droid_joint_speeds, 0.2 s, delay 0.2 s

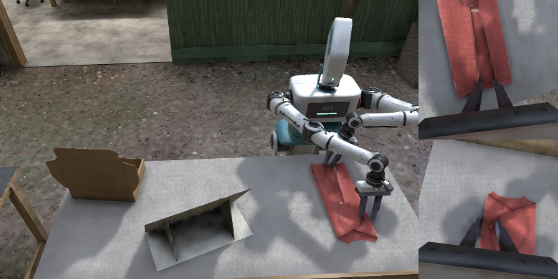R joints 95 -18 -90 28 -98 82 45, 636 74 834, 29 0 -96, 1 -100 0, 42. L joints 108 28 -96 131 -89 68 104, 317 2 831, 14 -27 -95, -4 -96 27, 32. Torso joints 208. Base. Camera 1473 -596 2045, -75 0 -66, 2 100 -2

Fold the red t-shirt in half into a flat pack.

[0.18, 0.53, 0.12, 0.98, 0.06, 0.05, 0.47, 0.67, 0.21, -0.14, 0.24, -0.29, 0.61, 0.32, 0.10, 0.72, 0.000, 0.000, 0.000, 0.00]
